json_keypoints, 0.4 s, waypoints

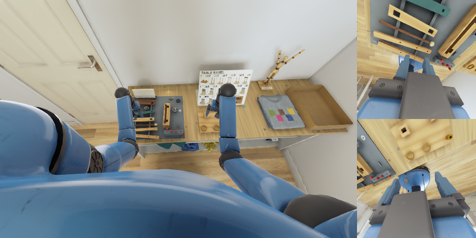R 544 -124 1012, 0 0 -100, 0 -100 0, 94. L 476 382 925, -5 -17 -99, 47 -87 13, 37. Base. Camera 94 14 1708, 47 10 -88, 21 -98 0
{"right": {"points": [544.1, -123.8, 1132.3, 544.1, -66.8, 1012.3, 544.1, -180.8, 1012.3]}, "left": {"points": [480.9, 401.8, 1043.6, 489.0, 356.8, 929.0, 462.1, 406.9, 921.7]}, "base": [0.0, 0.0, 0.000]}

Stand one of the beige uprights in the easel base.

{"left": {"points": [453.8, 414.6, 1005.2, 467.0, 356.0, 897.5, 422.5, 390.8, 888.3]}}
